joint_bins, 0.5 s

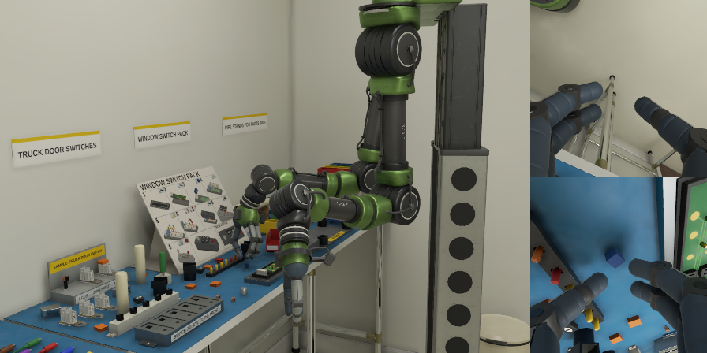R joints -27 2 97 -16 -70 -117, 489 3 39, -3 34 -94, -87 45 19, 20, tips 0 -19 146, 12 18 146, -12 18 147. L joints 48 -11 115 -32 -80 -127, 271 521 73, 0 0 -100, -22 98 0, 29, tips 0 24 145, 12 -23 146, -12 -23 146. Torso joints 668. Base. Camera 125 1670 545, 17 -97 -16, -98 -17 -1

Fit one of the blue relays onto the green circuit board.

129 128 128 131 130 123 40 128 128 128 128 128 128 128 128 128 128 128 128 128 128 128 60 128 128 128 128 128 128 128 128 128 128 128 128 128
